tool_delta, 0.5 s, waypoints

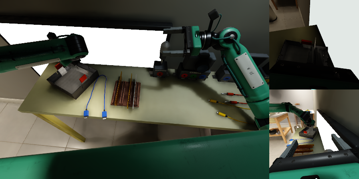R 124 302 435, -98 15 15, 12 -15 98, 110. L -353 449 482, -63 69 36, 50 0 87, 1. Camera 546, 0 83 56, 100 0 0

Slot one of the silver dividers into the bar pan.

R500500500500500500500 L481500522500500500499
